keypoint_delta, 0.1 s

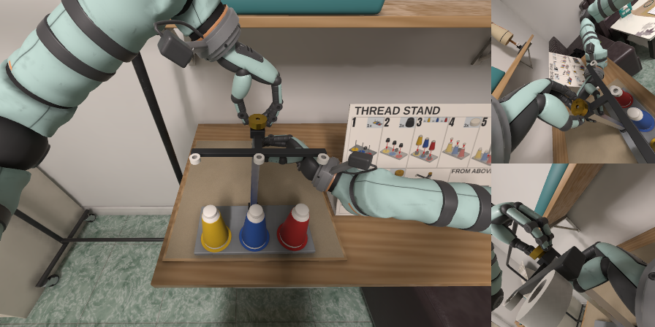R 24 241 277, -100 -5 -7, -7 0 100, 11, tips 13 25 105, 18 48 106, 4 50 105. L 18 175 279, 0 100 1, -98 0 -19, 19, tips 10 -24 104, 21 -58 106, 5 -52 104. Base. Head 0 31. Camera 1274, 0 71 71, 100 0 0

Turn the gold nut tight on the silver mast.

R501500501498500512500500489t502519494i499491497m500498499 L502500499515500512485500485t504489498i498512497m500501500 B500500500
